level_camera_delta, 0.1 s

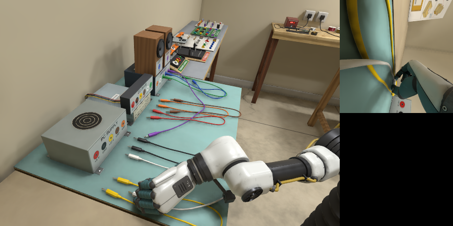R -41 453 284, -76 56 33, -45 -7 -89, 4, tips 14 33 123, 16 61 124, 7 44 73, -10 40 65, -21 39 59. Base. Camera 464, 4 59 81, 100 -6 0

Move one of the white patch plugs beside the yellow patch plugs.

R499487502500500500496t502505499i500495499m500500499r500500499l501500499 B500500500
